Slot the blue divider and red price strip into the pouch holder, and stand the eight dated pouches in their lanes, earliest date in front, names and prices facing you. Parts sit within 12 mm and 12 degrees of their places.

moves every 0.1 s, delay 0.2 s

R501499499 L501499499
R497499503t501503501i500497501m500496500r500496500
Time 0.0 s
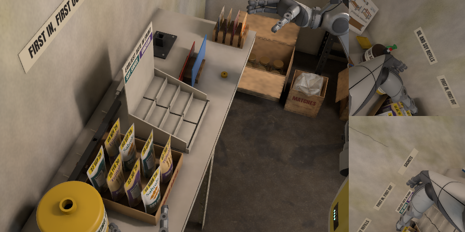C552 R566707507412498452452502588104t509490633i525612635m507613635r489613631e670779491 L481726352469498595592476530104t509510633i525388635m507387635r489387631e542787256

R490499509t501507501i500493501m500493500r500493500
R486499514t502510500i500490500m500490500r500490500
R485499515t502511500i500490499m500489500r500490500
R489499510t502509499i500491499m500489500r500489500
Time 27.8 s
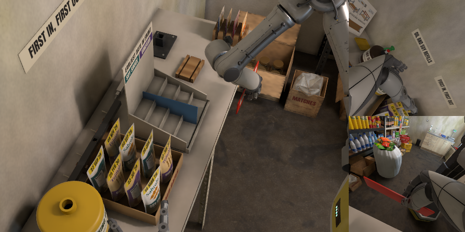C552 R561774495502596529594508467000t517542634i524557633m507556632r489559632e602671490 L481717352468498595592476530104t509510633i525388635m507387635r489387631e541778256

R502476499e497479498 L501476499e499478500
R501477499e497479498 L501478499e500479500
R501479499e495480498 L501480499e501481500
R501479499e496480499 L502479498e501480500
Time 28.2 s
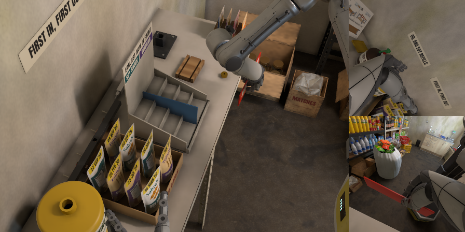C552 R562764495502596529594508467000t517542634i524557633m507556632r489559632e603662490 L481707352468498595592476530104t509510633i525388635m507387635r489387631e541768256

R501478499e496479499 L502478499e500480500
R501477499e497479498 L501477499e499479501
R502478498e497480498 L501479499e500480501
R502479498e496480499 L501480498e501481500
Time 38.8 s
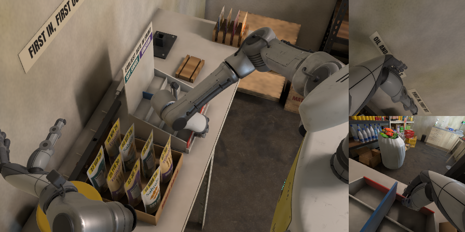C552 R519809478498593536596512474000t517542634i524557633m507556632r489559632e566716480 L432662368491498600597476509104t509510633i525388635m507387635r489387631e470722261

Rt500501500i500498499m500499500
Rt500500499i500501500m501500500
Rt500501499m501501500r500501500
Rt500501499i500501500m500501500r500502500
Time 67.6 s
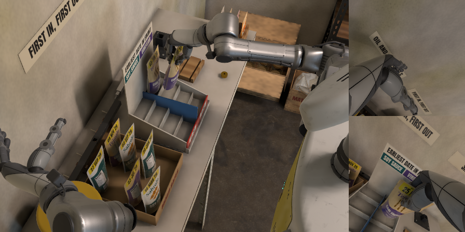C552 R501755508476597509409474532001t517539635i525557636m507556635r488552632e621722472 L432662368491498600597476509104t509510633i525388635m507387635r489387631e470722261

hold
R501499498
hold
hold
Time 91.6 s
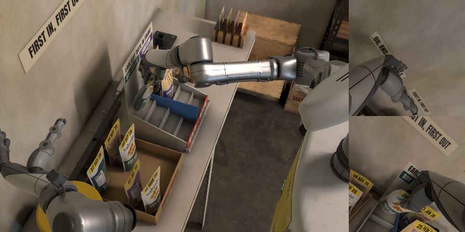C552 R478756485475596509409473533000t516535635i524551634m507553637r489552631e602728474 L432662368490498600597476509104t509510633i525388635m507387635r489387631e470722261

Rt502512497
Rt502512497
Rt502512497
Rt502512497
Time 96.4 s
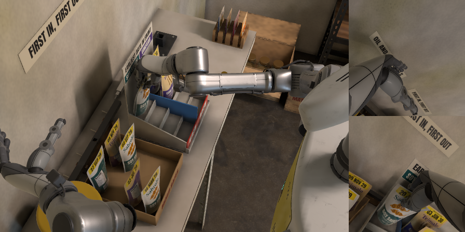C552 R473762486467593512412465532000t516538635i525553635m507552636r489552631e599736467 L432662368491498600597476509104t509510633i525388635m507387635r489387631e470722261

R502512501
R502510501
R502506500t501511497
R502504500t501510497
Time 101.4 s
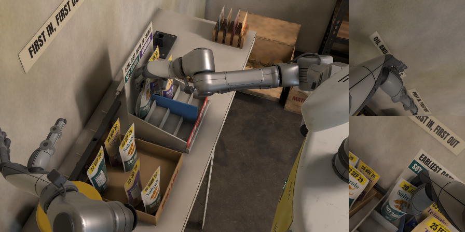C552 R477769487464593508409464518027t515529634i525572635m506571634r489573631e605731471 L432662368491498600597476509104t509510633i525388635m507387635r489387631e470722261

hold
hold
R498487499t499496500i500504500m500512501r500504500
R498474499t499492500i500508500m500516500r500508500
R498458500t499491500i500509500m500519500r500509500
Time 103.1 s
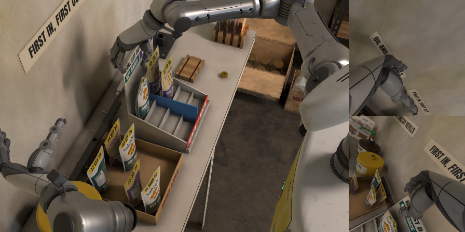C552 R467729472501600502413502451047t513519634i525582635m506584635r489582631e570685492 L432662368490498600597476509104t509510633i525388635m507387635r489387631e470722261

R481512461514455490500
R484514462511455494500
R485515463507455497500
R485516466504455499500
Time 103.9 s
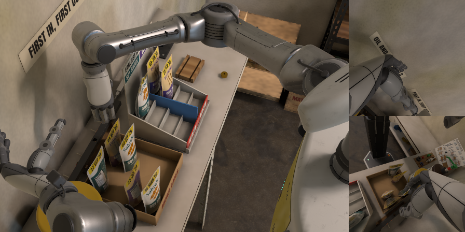C552 R450742443490594533528534410046t513519634i525582635m507582635r489582631e526690471 L432662368490498600597476509104t509510633i525388635m507387635r489387631e470722261

R485517469500457500500e469501469
R487521473500462501500
R489525480500470501500
R493534487500480500500
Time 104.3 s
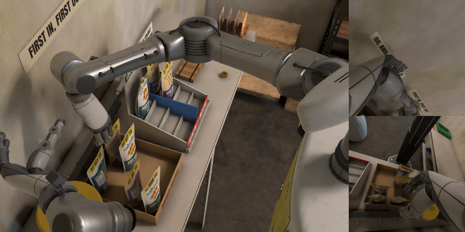C552 R442750429472594520577534446046t513519634i525582635m507582635r489582631e514691459 L432662367490498600597475509104t509510633i525388635m507387635r489387631e470722261

R497539493500489500500
R501534497500495501500
R502523499
R502511500
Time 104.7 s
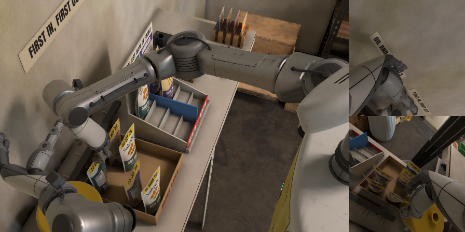C552 R438767423468594512588534468046t513519634i525582635m507582635r489582631e511698452 L432662367490498600597475509104t509510633i525388635m507387635r489387631e470722261

R502503500
hold
hold
hold
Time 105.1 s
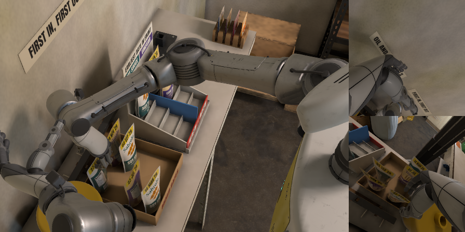C552 R439770423467594512588535468046t513519634i525582635m507582635r489582631e511700451 L432662367490498600597476509104t509510633i525388635m507387635r489387631e470722261

hold
R502498501
R502498502
hold
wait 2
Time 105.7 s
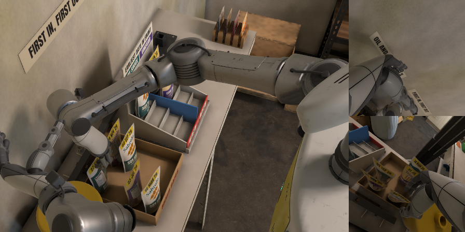C552 R439770424467594512588535468046t513519634i525582635m507582635r489582631e511700451 L432662367490498600597476509104t509510633i525388635m507387635r489387631e470722261

R504507500500501500500
R505515499499503499500
R505522499
R503527500500501500500
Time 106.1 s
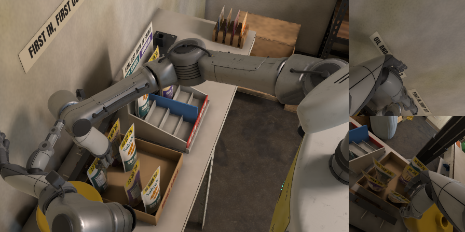C552 R439773424468594512588534466046t513519634i525582635m507582635r489582631e512702451 L432662367490498600597476509104t509510633i525388635m507387635r489387631e470722261

R502530500
R502529500
R502525499
R502517500
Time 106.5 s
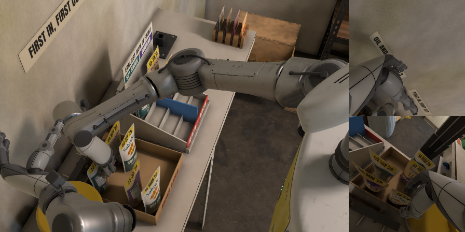C552 R440786423469594512588534465046t513519634i525582635m507582635r489582631e512708446 L432662367490498600597476509104t509510633i525388635m507387635r489387631e470722261

R501508500
hold
hold
R502499500
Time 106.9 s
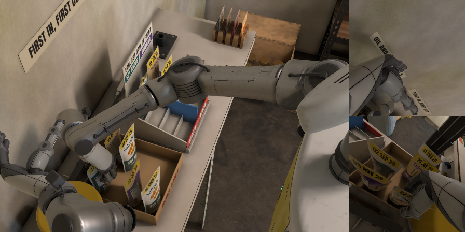C552 R440791423469594512588534465046t513519634i525582635m507582635r489582631e512710444 L432662367490498600597476509104t509510633i525388635m507387635r489387631e470722261

Rt500501500i500499500m500499500r500499500
R503499500t501504500i500495500m500495500r500496500
R504499499
R505499499t501504500i500495500m500495500r500496500
R505499499t501504500i500496500m500495500r500496500
R505499499i500496500m500495500r500496500
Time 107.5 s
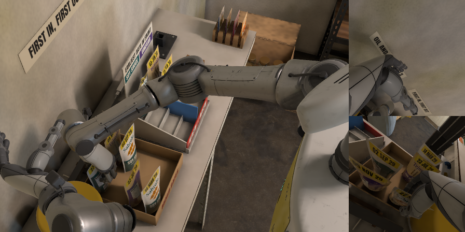C552 R440791423469594513587534465038t514523634i525577635m507577635r489579631e513711445 L432662367491498600597476509104t509510633i525388635m507387635r489387631e470722261

R504498499t501503500i500496500m500495500r500496500
R504498498t501503500i500496500m500495500r500496500
R504499498t501504500i500496500m500495500r500496500
R505499499i500495500m500495500r500496500
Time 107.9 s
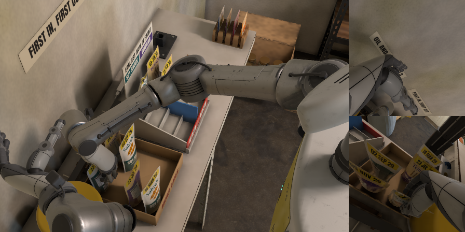C552 R442791423468594512587534465028t515527634i525572635m507570635r489573631e514711446 L432662367491498600597476509104t509510633i525388635m507387635r489387631e470722261

R505499499t501504500i500495500m500495500r500496500
R504499499t501504500i500495500m500495500r500496500
R504499499t501504500i500495500m500495500r500496500
R504499499t501505500i500495500m500494500r500496500
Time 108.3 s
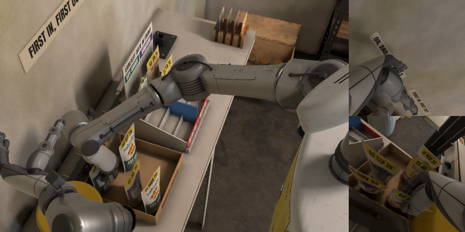C552 R443791422468594512587534465020t515530634i525567635m507565635r489569631e514711447 L432662367491498600597476509104t509510633i525388635m507387635r489387631e470722261

Rt501505500i500495500m500494500r500496500
Rt501506500i500494500m500493499r500496500
R502499500t501507500i500494500m500493499r500496500
Rt501503500i500493500m500492499r500496500
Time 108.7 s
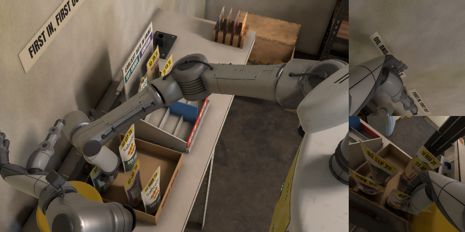C552 R444791422468594513587534465014t515532635i525562636m507561637r489564631e515711448 L432662367490498600597476509104t509510633i525388635m507387635r489387631e470722261

Ri500492499m500492499r500496500
Rt501507498i499494498m499496498r500495500
Rt502513497i499495498m499496497r500493500
Rt502515497i499496499m499496498r500493500
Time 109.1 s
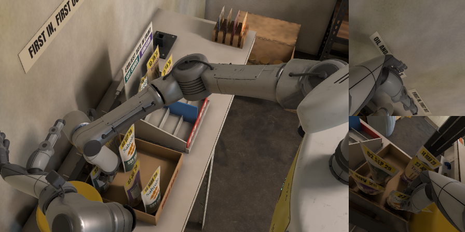C552 R444791422469594512587534465008t515531636i526555636m507555637r489559631e515711448 L432662367490498600597476509104t509510633i525388635m507387635r489387631e470722261

Rt502514497m500496498
R502496500t502512497
R503489499t501511497m500496498e498493502
R504478499t501511497e499487508
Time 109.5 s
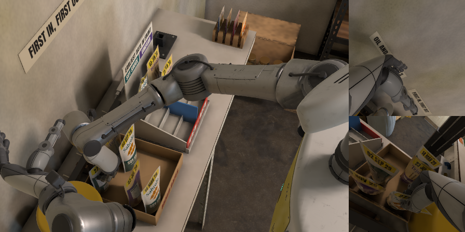C552 R444791422469594512588534465003t516536635i525554636m507555636r489553632e515711448 L432662367490498600597476509104t509510633i525388635m507387635r489387631e470722261

R506462499t501510497
R507452499
R506446498t501510498
R505444498500501500500t501510498
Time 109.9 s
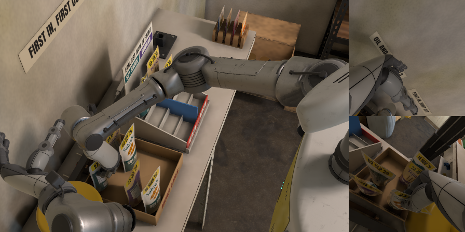C552 R446779421468594513587534465002t516537635i525555636m507555636r489553632e516704455 L432662368491498600597476509104t509510633i525388635m507387635r489387631e470722261

R505444498500503500500t501510498
R506446497500506500500t501510497i498495498m500495498
R511453496500511499500t501510497i498494498
R515463495499516498500t501510497
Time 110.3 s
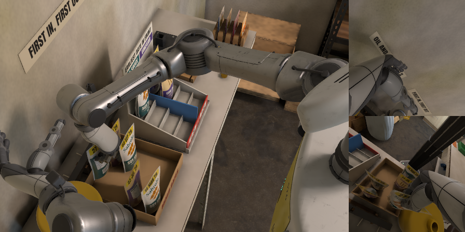C552 R448756420468594514586535463002t516537635i526555636m507555636r489552632e516694461 L432662368491498600597476509104t509510633i525388635m507387635r489387631e470722261

R520477496499521498500t501510497
R523488497498526498500t501510498m499495498
R526495501497530497500t501510497
R528498505496533497500t501510497
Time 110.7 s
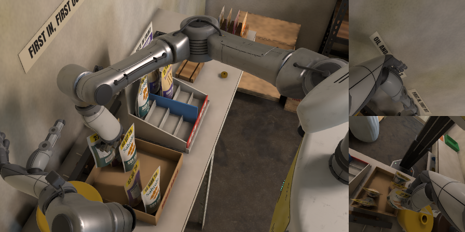C552 R455743419474594521574533441001t516538635i525555636m507554636r489552632e521692466 L432662367491498600597476509104t509510633i525388635m507387635r489387631e470722261

R528499511495534497500t501510497i499494498e531504523
R526499516494534497500
R524499520493533498500
R522499523493533499500t501510497
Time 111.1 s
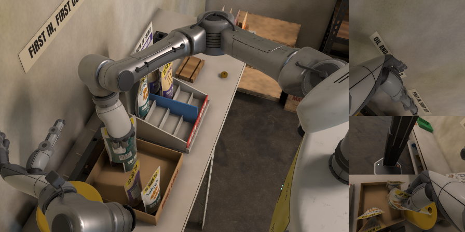C552 R466742422490596524538526411000t516538635i525554636m507554637r489552631e535694477 L432662368491498600597476509104t509510633i525388635m507387635r489387631e470722261

R519498527493534499500t501510497
R517498528493534500500t501510497
R516499529494533501500t501510497
R515499530494533502500t501510497
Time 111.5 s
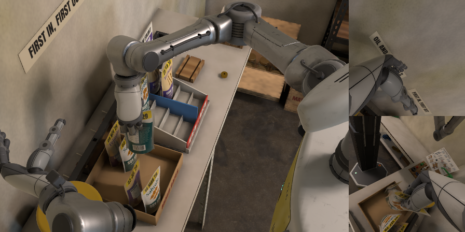C552 R475742433502599516490516402000t516538635i525554636m507554637r489552632e556694486 L432662368491498600597476509104t509510633i525388635m507387635r489387631e470722261

R514498531494533503500t501510497
R513499531495533504500t501510497
R513502530496533504500t501510497
R512504530496533505500t501510497
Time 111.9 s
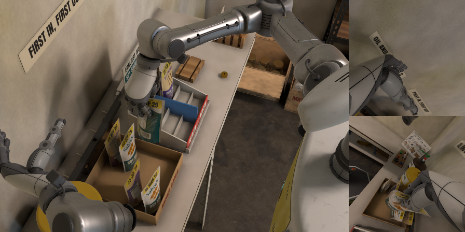C552 R481742446504600505443506418000t516538635i525554636m507554637r489552632e578691492 L432662368491498600597476509104t509510633i525388635m507387635r489387631e470722261

R511507530496534506500t501510497
R511509530497534506500
R511510530499533506500
R510511530500533506500t501511497
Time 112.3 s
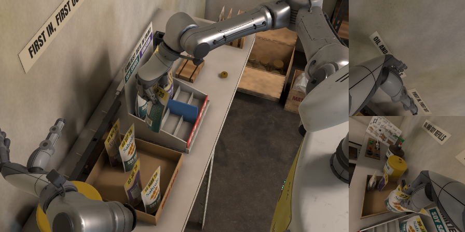C552 R486745460497600498410496456000t516537635i525554636m507554637r489552632e597690492 L432662368491498600597476509104t509510633i525388635m507387635r489387631e470722261

R508511528500532506500t501511497
R507511525501529506500t501511497
R506511521502525505500t501511497
R505512517502521504500t501510497
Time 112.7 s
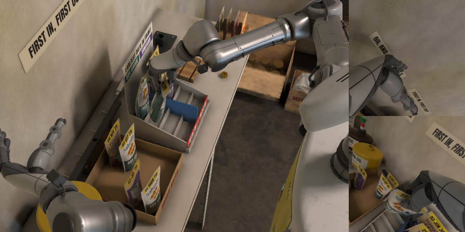C552 R489750473488599499401488503000t516538635i525554636m507554637r489552632e609702487 L432662368491498600597476509104t509510633i525388635m507387635r489387631e470722261

R504511512502516503500t501510497
R503510508501511502500t501510497
R502507504501506501500t501511497
R501505500t501511497
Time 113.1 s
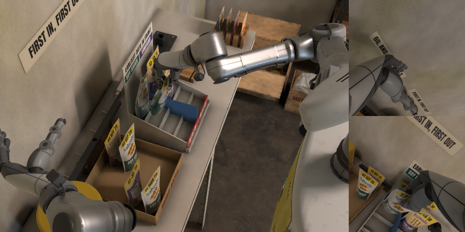C552 R491755481483598505406482530000t516537635i525554636m507554637r489552632e612715480 L432662368491498600597476509104t509510633i525388635m507387635r489387631e470722261

Rt501510497
hold
R501498499
hold
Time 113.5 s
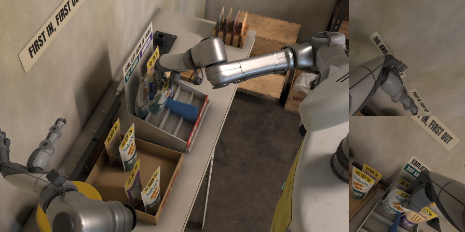C552 R491757481482598506408481533000t516537635i525554636m507554637r489552632e612717479 L432662368490498600597476509104t509510633i525388635m507387635r489387631e470722261

hold
hold
R500498497
hold
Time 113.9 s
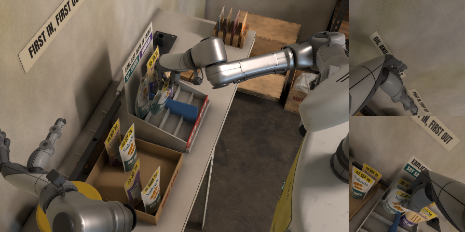C552 R491757482482598506407481533000t516538635i525554636m507554637r489552632e612717479 L432662368491498600597476509104t509510633i525388635m507387635r489387631e470722261

hold
hold
hold
hold
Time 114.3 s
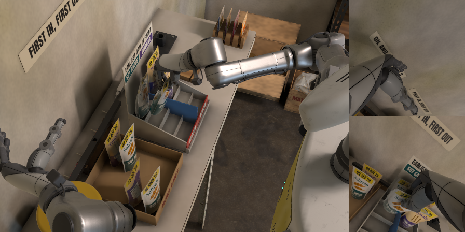C552 R491757481482598506407481533000t516538635i525554636m507554637r489552632e612717479 L432662368490498600597476509104t509510633i525388635m507387635r489387631e470722261

hold
hold
hold
hold
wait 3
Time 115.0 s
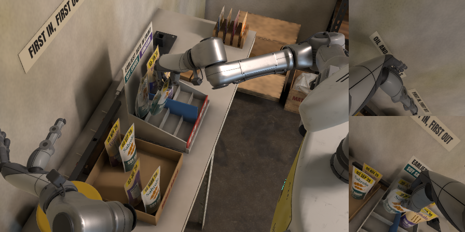C552 R491757481483598506407482533000t516538635i525554636m507554637r489552632e612717479 L432662368490498600597476509104t509510633i525388635m507387635r489387631e470722261

hold
hold
hold
hold
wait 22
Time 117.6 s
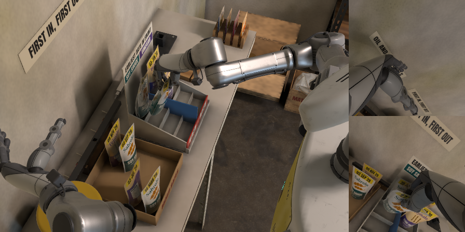C552 R491757481483598506407482533000t516538635i525554636m507554637r489552631e612717479 L432662368490498600597476509104t509510633i525388635m507387635r489387631e470722261

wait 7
Rt501510498
Rt501510498
hold
Rt501510497
Rt501510497
Rt501510497m500495497
